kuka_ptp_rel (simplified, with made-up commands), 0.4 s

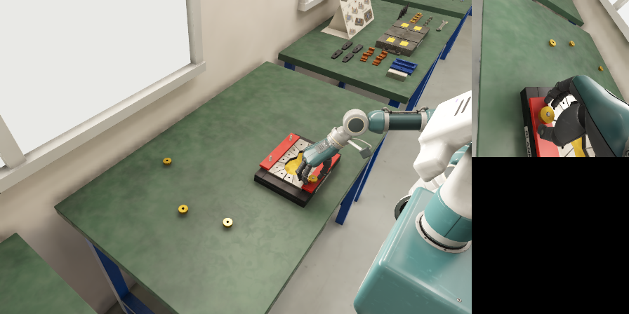R joints 98 98 -112 122 104 -47 -41, 372 -300 914, 1 0 -100, 58 81 0, 38, tips 15 20 124, 24 73 126, 6 74 125, -10 41 62, -22 40 56. Torso joints 691. Base. Camera 131 436 1696, 43 -58 -69, -79 -62 2

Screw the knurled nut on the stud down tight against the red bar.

PTP_REL {A1 -0.37, A2 -7.35, A3 0.81, A4 -8.75, A5 14.40, A6 -13.29, A7 -29.91}
GRIP(37.2)
SET_ring({ring_x 0.0, ring_y 0.0, ring_z 2.7})
SET_little({little_x 0.4, little_y 0.0, little_z 1.6})
